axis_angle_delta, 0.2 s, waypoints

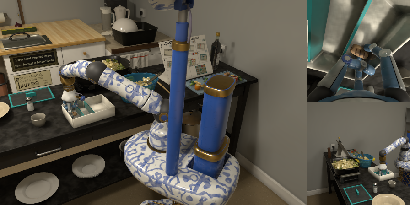R 642 9 856, -1 1 -100, 44 90 0, 34, tips 0 29 101, 21 11 149, -20 11 148. Base. Camera -414 921 1690, 44 -75 -50, -86 -51 2

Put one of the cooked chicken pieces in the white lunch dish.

position: -0.1 0.0 -0.3; rotation: -0.49 0.37 0.79 0.3; gripper: 1.9; thumb: 0.0 0.0 0.1; index: -0.4 -0.1 -0.2; middle: 0.2 -0.1 -0.1
base: 0.0 0.0 0.0
